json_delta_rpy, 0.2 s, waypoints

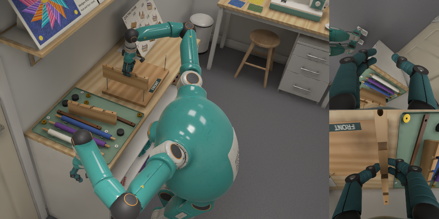R 411 -364 200, 4 0 -100, 13 99 0, 12, tips 0 -15 145, 12 14 146, -12 14 146. L 348 340 217, 0 0 -100, 87 50 0, 33, tips 0 26 145, 12 -25 146, -12 -25 146. Base. Camera -52 1061 1403, 12 -70 -70, -96 -25 8

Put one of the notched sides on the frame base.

{"right": {"position": {"x": -0.3, "y": -0.1, "z": -59.5}, "grip": 0.00, "thumb": {"thumb_x": 0.0, "thumb_y": 24.0, "thumb_z": -12.7}, "index": {"index_x": 0.0, "index_y": -18.5, "index_z": -8.6}, "middle": {"middle_x": 0.0, "middle_y": -18.7, "middle_z": -8.7}}, "left": {"position": {"x": 0.1, "y": 0.0, "z": 0.2}, "rotation": {"roll": 0.3, "pitch": 0.1, "yaw": -0.2}, "grip": 0.27, "thumb": {"thumb_x": 0.0, "thumb_y": 0.3, "thumb_z": 0.1}, "index": {"index_x": 0.0, "index_y": -0.5, "index_z": -0.2}, "middle": {"middle_x": 0.0, "middle_y": -0.5, "middle_z": -0.2}}, "base": {"forward": 0.3, "left": 0.7, "turn_left": 0.0}}
